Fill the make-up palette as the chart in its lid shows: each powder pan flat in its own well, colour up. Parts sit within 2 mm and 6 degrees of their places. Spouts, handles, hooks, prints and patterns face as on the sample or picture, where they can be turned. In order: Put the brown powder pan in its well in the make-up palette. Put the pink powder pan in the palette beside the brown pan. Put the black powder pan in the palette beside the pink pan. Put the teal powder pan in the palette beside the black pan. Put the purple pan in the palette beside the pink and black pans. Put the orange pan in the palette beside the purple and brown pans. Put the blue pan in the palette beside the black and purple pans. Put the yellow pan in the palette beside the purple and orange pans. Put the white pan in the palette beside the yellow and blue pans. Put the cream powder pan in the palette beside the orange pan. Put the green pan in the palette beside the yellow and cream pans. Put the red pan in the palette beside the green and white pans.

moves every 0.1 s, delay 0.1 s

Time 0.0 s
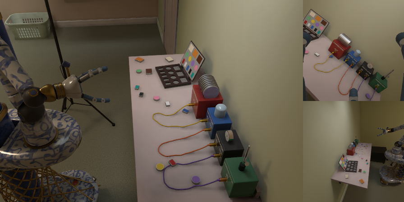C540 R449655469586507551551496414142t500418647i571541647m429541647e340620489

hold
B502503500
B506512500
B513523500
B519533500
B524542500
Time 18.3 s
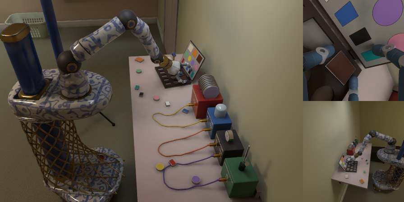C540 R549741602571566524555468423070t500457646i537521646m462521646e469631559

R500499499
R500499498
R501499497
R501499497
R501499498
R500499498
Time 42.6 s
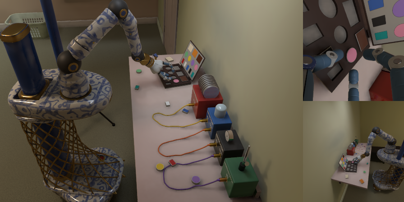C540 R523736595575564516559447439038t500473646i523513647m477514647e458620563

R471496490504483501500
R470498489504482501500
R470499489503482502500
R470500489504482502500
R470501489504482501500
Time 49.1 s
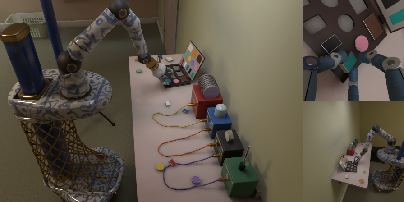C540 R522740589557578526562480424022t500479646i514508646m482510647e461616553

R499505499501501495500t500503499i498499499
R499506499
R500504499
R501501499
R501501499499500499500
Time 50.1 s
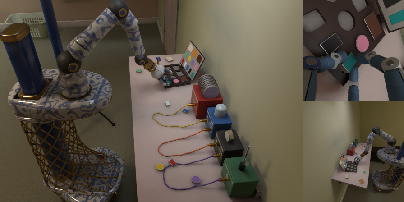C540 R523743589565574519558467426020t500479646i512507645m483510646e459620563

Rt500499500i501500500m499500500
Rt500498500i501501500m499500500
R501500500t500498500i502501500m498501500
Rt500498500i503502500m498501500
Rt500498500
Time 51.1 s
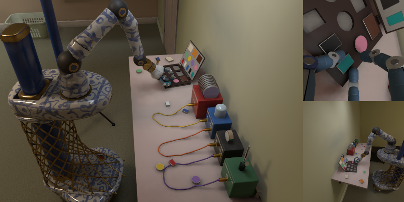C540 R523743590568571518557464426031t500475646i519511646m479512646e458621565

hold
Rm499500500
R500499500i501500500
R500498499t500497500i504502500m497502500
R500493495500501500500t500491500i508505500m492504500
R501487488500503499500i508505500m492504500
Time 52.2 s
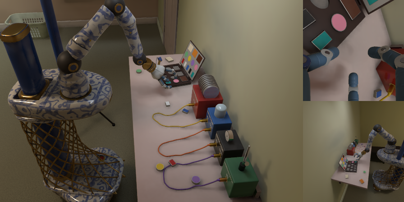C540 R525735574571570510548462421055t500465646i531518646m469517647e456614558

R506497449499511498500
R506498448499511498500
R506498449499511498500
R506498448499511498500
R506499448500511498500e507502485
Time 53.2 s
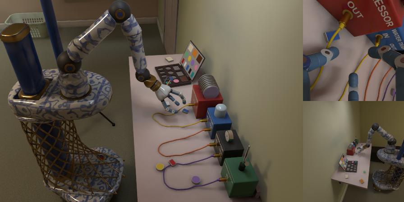C540 R532733516573565478509459409055t500465646i531518646m469518647e464614539

R506500449499511498500
R506500449499511498500
R506500448499511498500
R506500448499511498500
R506499449499511498500
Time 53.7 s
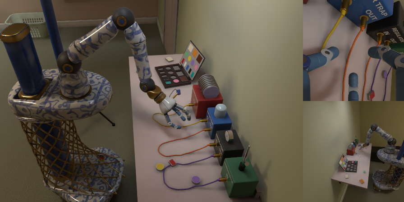C540 R536733488569562462489458410055t500465646i531518646m469518647e468618528

R506500449499511498500e508512486
R506500449499511498500e508513487
R506501448499511498500e508514484
R506501448499511498500e508516484
R506502449499511498500e509518485
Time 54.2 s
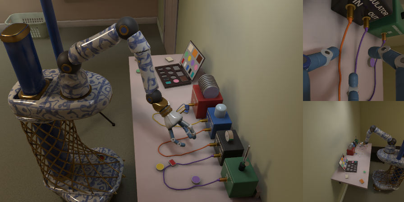C540 R539733459562559448469457415055t500465646i531518646m469518647e473625519

R506503450499511498500e509520485
R506505450500511498500e510524485
R505507450499510498500e510527486
R506509454499509498500e510530488
R505512461499508498500
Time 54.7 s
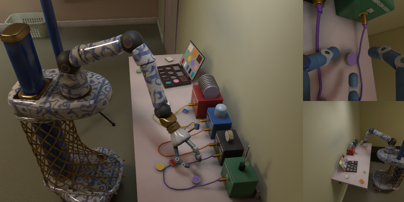C540 R543736430552556435451458424055t500465646i531518646m469518647e478637510

R504514474499506499500
R502514486500504499500
R501509494
hold
hold
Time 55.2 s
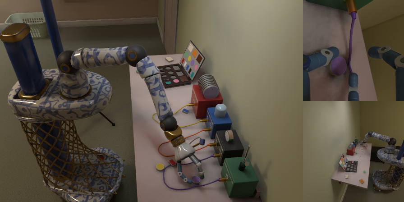C540 R545742417546555430443458429055t500465646i531518646m469518647e481649507

hold
R499503502
R499506504499500500500
R500507503
R500506502t500502500i498499500m503499500
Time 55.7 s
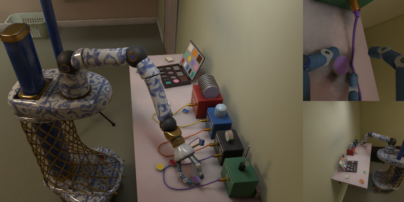C540 R544744418546554430443458430055t500465646i531518646m469518647e481650507

R499505501
R500504501t500504499i495497499m505497499
R500502500t500504500i497498500m503498500
R500501500t500504500i497498500m504498500
Rt500503501i497498501
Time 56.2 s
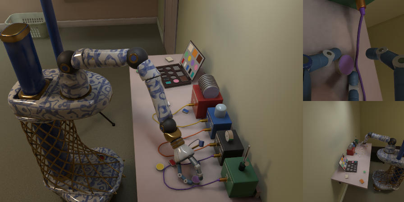C540 R544746418546554430443458430046t500469646i527516646m473515646e482652507

R500500500t500501500i498499500
Rt500504499i494497498m506496498
Rt500504499i495497498
Rt500504499
Rt500504499
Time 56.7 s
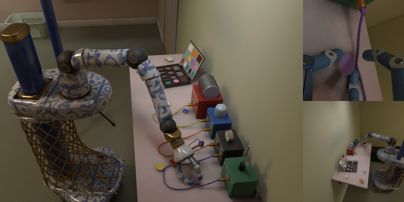C540 R544746418546554430443458430037t500471646i521513645m477514646e482653507

R500499501t500504499i498499500m504496499
R500493505500499500500
R499486512500497501500t500504499
R498484526500495502500
R497485539501493502500t500503499i501500500m502495499
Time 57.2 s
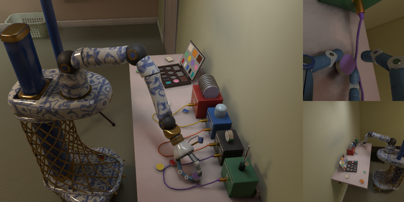C540 R544742422548554431445457428035t500472646i519511645m478515646e481649508

R497488548501491502500i502501501m501496499
R497491551501490502500t500502500i503501501
R497493552501490503500t500501500m501497499
R497495553501490503500
R497496553501490503500i501501500
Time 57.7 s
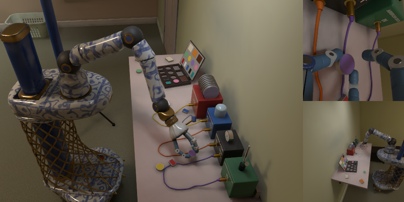C540 R542737449557558441460456419038t500471647i522512646m476514646e477633517

R497496553500490502500m501498499e492484524
R497497553500490502500t500502499e492487525
R497498554501490503500t500503499i499500500m502497499e492488524
R497497553501490503500t500504499i498499500m504496499e491487522
R497497553501490503500i497498499e490487521
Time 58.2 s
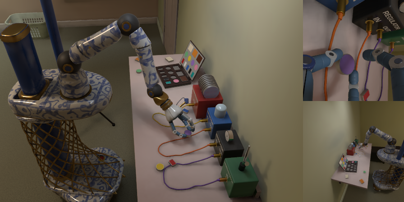C540 R541735479564561453478456413038t500471646i522513646m476514646e473624530

R497498553501490502500t500505498m505495498e490490521
R497498553501489502500t500504499m504496499e490491522
R497498553501490503500t500503499i501500500m503496499e490492521
R498498553501490503500i502501501m502497500e489492521
R497499553501490502500t500502499m501497499
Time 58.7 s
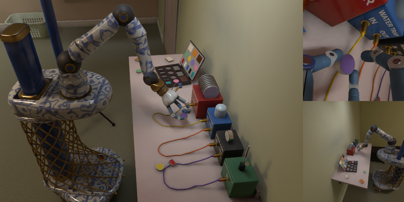C540 R539734508569564467498456410036t500472646i520511645m477514647e467619542

R497498553501490502500t500501500i502502501
R497498552501490503500i502501501m501497499
R497498553501489503500
R498498553501489502500m502498499
R498498553500490502500
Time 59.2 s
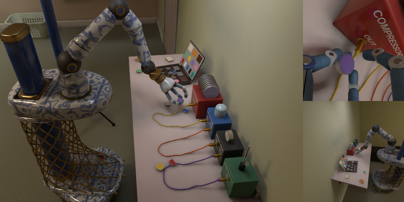C540 R537733538571568482517458411039t500471647i523513646m476514647e461616553

R497499552500490503500
R497499553501490502500m501499500
R497499553501490502500i501501500
R497499553501490503500e488503520
R498500553501489503500e489504520
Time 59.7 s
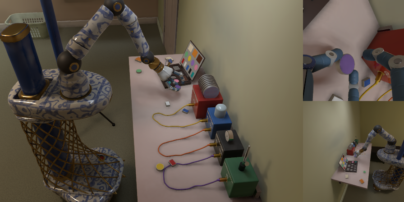C540 R535733567570571495536460416039t500471647i523513646m476514647e454616563

R497501552501489502500e491506518
R497503553501490502500e493508518
R497505552501490502500e494510517
R498507547501491502500
R498509541501492502500
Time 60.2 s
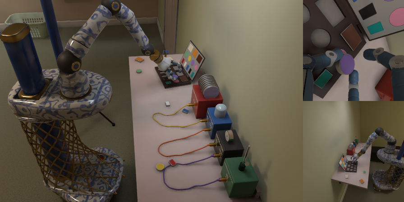C540 R534735596566574510553463424040t500471647i524514646m476514647e449620575

R498512529501494501500
R499513517501496501500
R500508507
hold
hold
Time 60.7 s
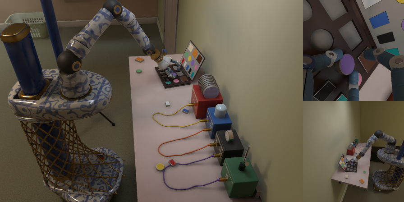C540 R533740608564576515559465428040t500471647i524514646m476514647e449626579

hold
hold
hold
R499503498500500498500
R499506498501500496500
R499505499501500497500
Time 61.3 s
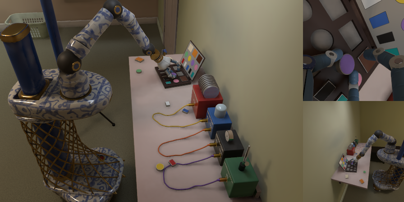C540 R533741607565575515559464428040t500471647i524514646m476514647e450626579

R500503500
R501502500
R502501500501500499500
R501500499502500497500
R500500499502500496500t500501500m501499500
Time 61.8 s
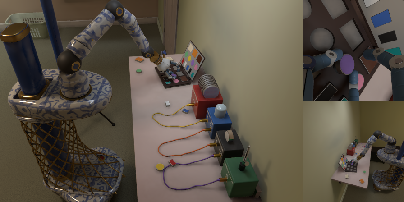C540 R533743607567572516557463427040t500471647i524514646m476514647e452628578

R501500500502500497500t500501500
Rt500499500m499500500
Rt500499500i501501500m499501500
Rt500498500i502501500m498501500
Rt500497500i503502500m497502500
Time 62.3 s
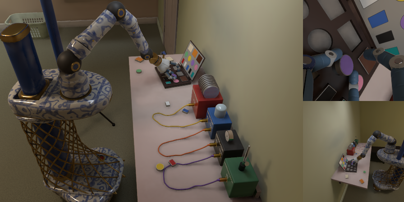C540 R534742607570569518556463426042t500470647i524514646m475515647e454628577

hold
Ri502501500
Rt500497500i502501500m498501500
R500498500t500497500i502501500m497501500
R500497500t500496500
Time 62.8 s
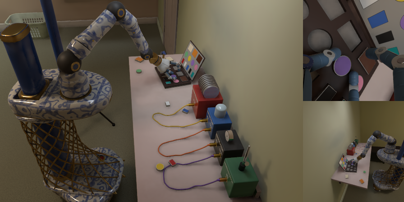C540 R534742607570569518556463426048t500467647i527516646m472517647e454628577

Rt500499500
Rt500501500
R500499500i501500500m501500500
hold
R500498500t500498500i503502500m498501500
R498492502500499500500t500492500i507504500m493504500
R493485506500498499500t500489500i510506500m490505500
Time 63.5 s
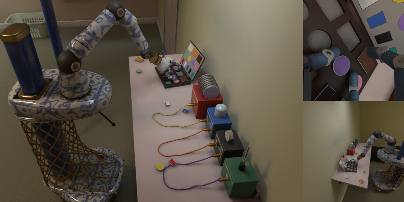C540 R534741607570569518556463426052t500466647i529517646m470517647e453627577

R483483515501495498500
R473484524502491498500
R466489531502489498500
R463493534502488497500
R462497535502488497500
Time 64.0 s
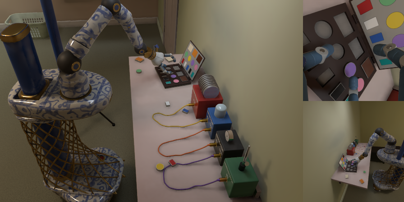C540 R522734617569567528564463433073t500455647i539522646m461522647e448620576

R463498535502488497500
R462499536502487497500
R462500535502487498500
R462501535503488498500
R462501535503488497500
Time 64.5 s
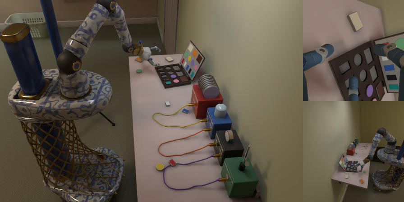C540 R501732637564562546576461448074t500455647i539523646m461522647e442619580

R463503535503487497500
R464505534502487497500e490510514
R467510531502489498500
R471513527502491498500
R481517517501493498500
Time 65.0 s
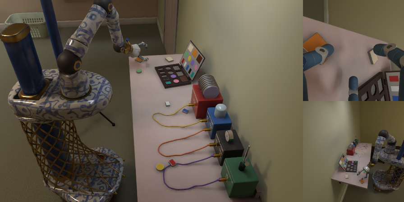C540 R481735656555556562584459464074t500455647i539523646m461522647e437624587

R491516508501496499500
R496510503
hold
R500500499
hold
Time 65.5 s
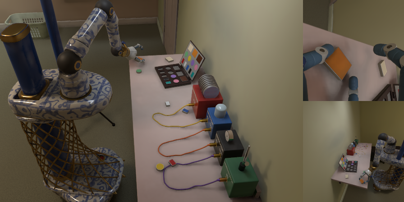C540 R475741661551554566585458469074t500455647i539523646m461522647e437631591

hold
hold
R500503501
R500506502
R500507502
R500506501t500503500i498499500m503499500
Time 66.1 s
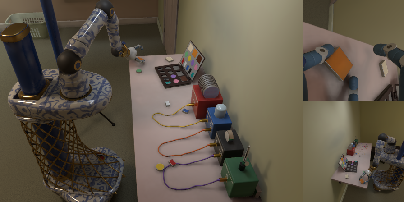C540 R476743662551554566585458469074t500455647i539523646m461522647e437632592

R500505500i497498500m504498499
R500503500t500505499i494497499m506497498
R500501500t500504500i497498500m503498500
R501501500t500504500i496498500m503498500
Rt500503500i497498500m503498500
